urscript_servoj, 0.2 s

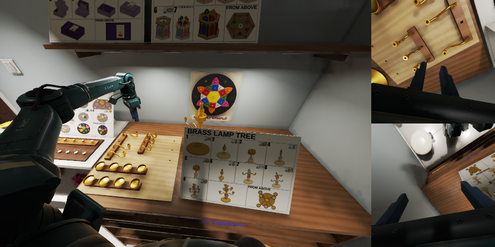R joints 157 70 -125 101 -64 115 -151, 349 -400 416, -1 0 -100, 0 100 0, 110. L joints 96 60 -100 55 -85 88 151, 517 536 186, 0 0 -100, 40 92 -1, 28. Torso joints 411. Base. Head 25 35. Camera 109 37 556, 74 35 -57, 42 -91 0
servoj([2.7357, 1.2267, -2.1847, 1.7545, -1.1194, 2.0122, -2.6306]) # right
rq_move(0) # right
servoj([1.6820, 1.0490, -1.7456, 0.9586, -1.4763, 1.5430, 2.6302]) # left
rq_move(191) # left
set_torso([0.411])
set_base([0.000, 0.000, 0.0000])
set_head([0.4365, 0.6122])

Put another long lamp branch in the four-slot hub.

servoj([1.6782, 1.0514, -1.7439, 0.9613, -1.4787, 1.5363, 2.5826]) # left
set_head([0.4345, 0.6117])
